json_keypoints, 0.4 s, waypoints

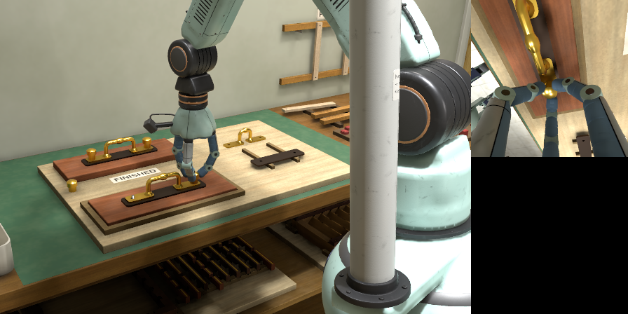R 454 8 67, -1 0 -100, 54 -84 0, 16, tips 0 -16 145, 16 3 145, -11 11 146. Base. Camera -360 732 575, 63 -66 -40, -72 -70 2
{"arm": {"points": [454.5, 8.2, 186.7, 444.0, 23.3, 66.8, 463.4, -6.8, 66.7], "thumb": [0.0, -15.5, 145.2], "index": [16.0, 3.3, 145.5], "middle": [-11.2, 11.2, 145.9]}, "base": [0.0, 0.0, 0.000]}

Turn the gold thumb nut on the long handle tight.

{"arm": {"points": [455.0, 7.5, 188.7, 446.0, 21.8, 68.8, 462.4, -6.7, 68.6], "thumb": [2.0, 3.5, 134.1], "index": [-18.9, 6.3, 126.5], "middle": [4.4, -19.8, 126.3]}}
